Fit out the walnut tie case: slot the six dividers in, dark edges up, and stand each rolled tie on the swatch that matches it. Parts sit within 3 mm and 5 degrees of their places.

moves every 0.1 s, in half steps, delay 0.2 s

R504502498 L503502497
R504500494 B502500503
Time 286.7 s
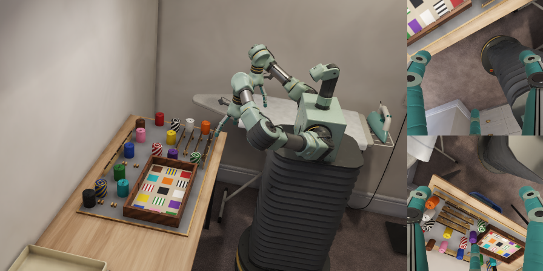C533 R582715679500600500487500401142t500418647i571541647m429541647e597679739 L555721605499600499513501599142t500582647i571459647m429459647e576680536

B505500510
B510499521
B515499533
B520500544
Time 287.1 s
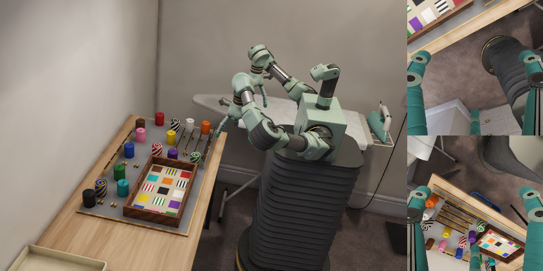C533 R580715677500600500489500401142t500418647i571541647m429541647e596679738 L556720603499600499511501599142t500582647i571459647m429459647e577680535

B523501553
B526501562
B528501570
B530502576
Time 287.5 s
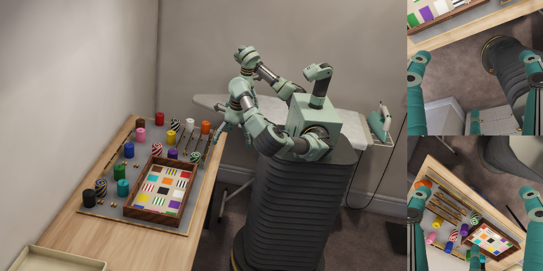C533 R566715667500600500502500400142t500418647i571541647m429541647e576679731 L551721590500600499498501600142t500582647i571459647m429459647e581681527

B532501581
B534500584
B535499585
B535499584
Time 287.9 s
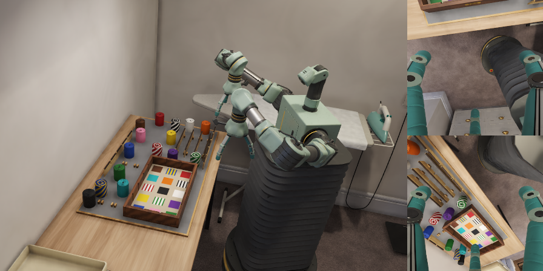C533 R550715644500600500523500403142t500418647i571541647m429541647e546680713 L552721566500600499476500597142t500582647i571459647m429459647e590680514

B534499582
B532500578
B530501573
B528500567
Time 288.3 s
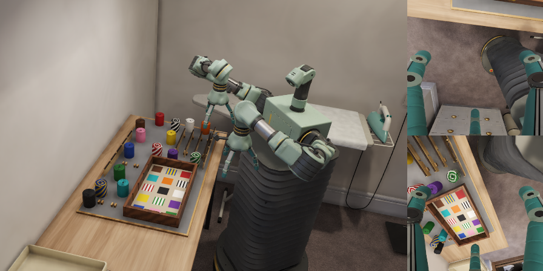C533 R534716618500600500545500411142t500418647i571541647m429541647e515680684 L554721543500600499454501589142t500582647i571459647m429459647e605680502

L503498503 B525500559
B521499550
B516500539
B512499529
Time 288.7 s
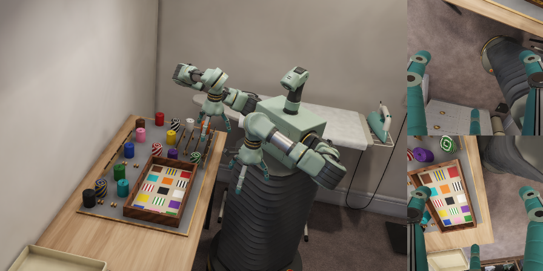C533 R528716595500600500561500421142t500418647i571541647m429541647e497680655 L562721525500600500438501579142t500582647i571459647m429459647e620680493

B507500517
hold
hold
hold
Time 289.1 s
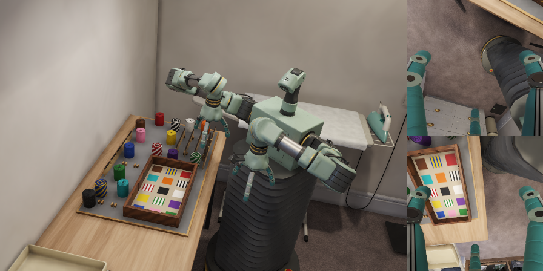C533 R527716586500600500567500426142t500418647i571541647m429541647e490680641 L566721518500600500433500574142t500582647i571459647m429459647e627680491

hold
hold
hold
hold
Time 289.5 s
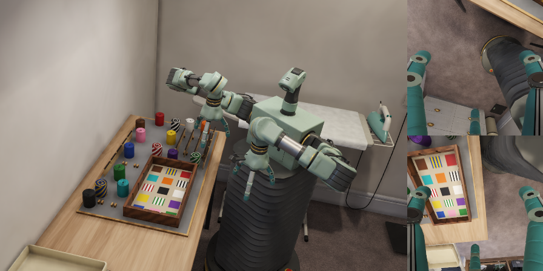C533 R527715587500600500567500425142t500418647i571541647m429541647e490680641 L566721519500600499433501574142t500582647i571459647m429459647e627680491

hold
hold
R498500505t500506500i495497500m505497500
R491504509500498500500t500512500i490494500m510494500
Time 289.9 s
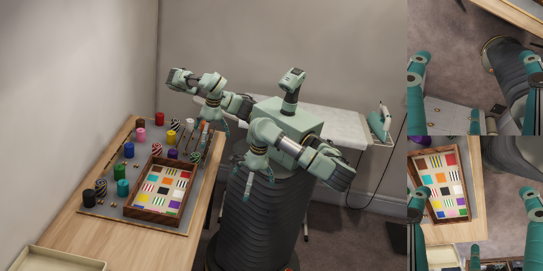C533 R527716586500600500567500425142t500418647i571541647m429541647e490680640 L566721519500600499433501574142t500582647i571459647m429459647e627680490

R475512518500496500500t500511500i490494500m510494500
R460520527500492500500t500509499i491495499m509495499
R441530538500490500500t500506500i491495500m509495500 L501498502
R426538550500488500500t500505500i490495500m510495500
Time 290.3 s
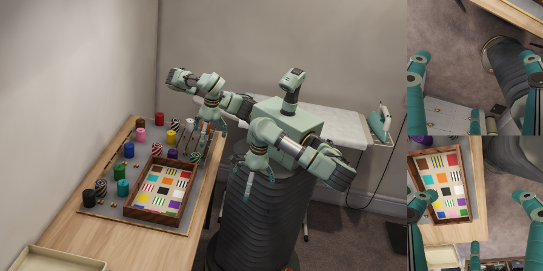C533 R525717588500600500568500426124t500430647i561535647m439535647e489681642 L566721519500600499433501574142t500582647i571459647m429459647e627680491

R414544557500486500500t500506500i490494500m510494500
R408548562500484500500t500507500i490494500m510494500
R403550562500482500500t500508500i490494500m510494500
R403550562499482503500t500508500i490494500m510494500
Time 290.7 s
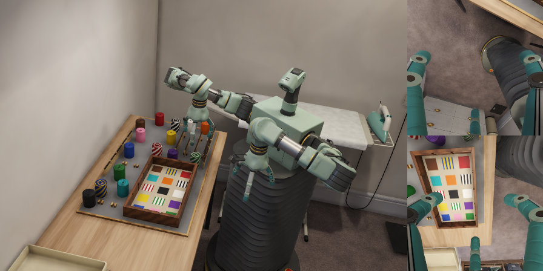C533 R512724596501600500573500432102t500437647i549529647m451529647e487686655 L566721519500600499433501574142t500582647i571459647m429459647e627680490

R403550562499482503500t500508500i490494500m510494500
R404550564501482502500t500508500i490494500m510494500
R401550563501484502500t500508500i489494500m511494500
R401550563501484502500t500511500i489494500m511494500
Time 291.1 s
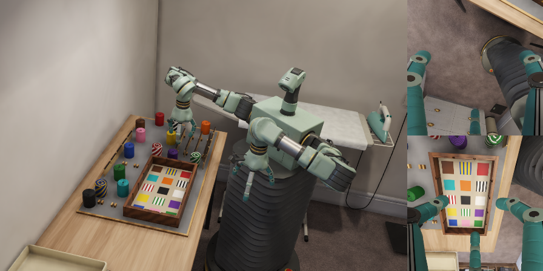C533 R495733606500600500580499440077t500447647i538522647m462522647e487692672 L566721519500600499433501574142t500582647i571459647m429459647e627680490

R403550562501484502500t500512500i489494500m511494500
R404550564500482500500t500512500i490494500m510494500
R403550562501482502500t500512500i495497500m505497500
R403550562499482503500t500513500i496497500m504497500
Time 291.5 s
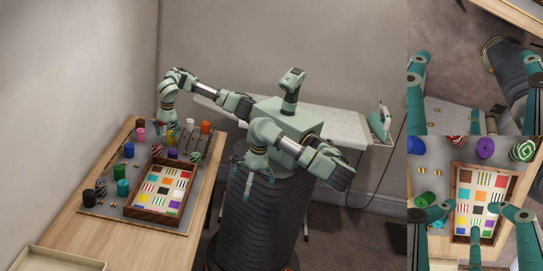C533 R478742617500600500585500447050t500460647i525515647m475515647e489698683 L566721519500600499433501574142t500582647i571459647m429459647e627680490

R403550562499482503500i499499500m501499500
R404550564501482502500t500506498i489494496m511494496
R403550562501482502500t500503500i499500500m501499500
R403550562501482502500t500507498i492496497m508496497
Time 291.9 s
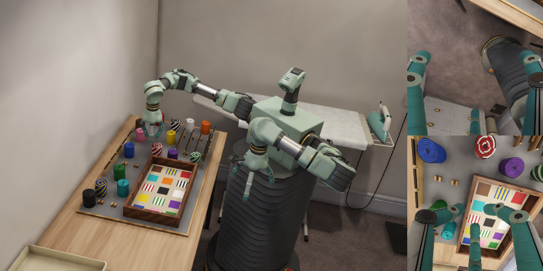C533 R461751627500600500590499457033t500474647i521512647m479512647e490703690 L566721519500600499433501574142t500582647i571459647m429459647e627680490

R405550561501484502500t500514495i486492492m514492492
R405548561501484502500t500501501i503502501m497502501
R407548561501484502500t500496502
R409548560499484503500i511506505
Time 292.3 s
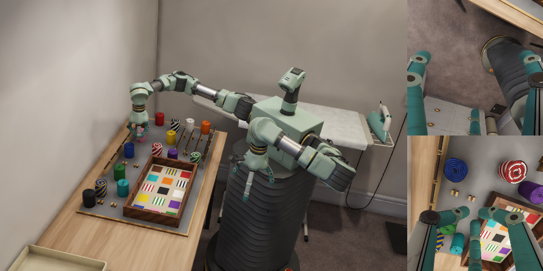C533 R445760638501600500594499466009t500484643i509505642m491505642e491706692 L566721519500600499433501574142t500582647i571459647m429459647e627680490

R415548555499484503500
R425546548499486503500
R442540538501488502500
R460532527
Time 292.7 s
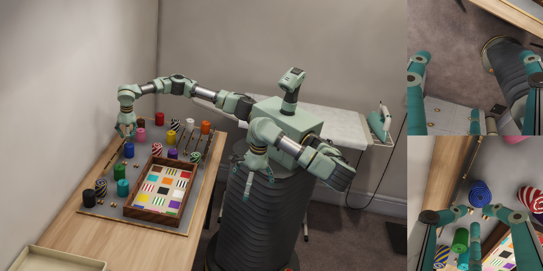C533 R429769648500600500597499475028t500477646i519511646m481511646e489709688 L566721519500600499433501574142t500582647i571459647m429459647e627680490

R480520514501496502500
R493510508
R501502502
hold
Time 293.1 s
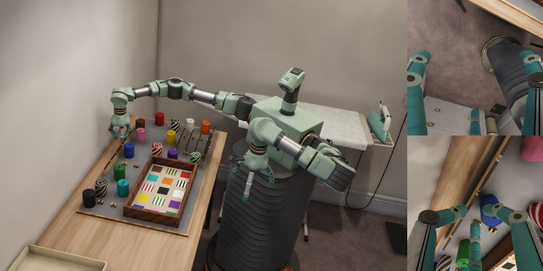C533 R422774652500600500598500479029t500477647i519511646m481511647e486712682 L566721519500600499433501574142t500582647i571459647m429459647e627680490

hold
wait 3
R506492499
hold
hold
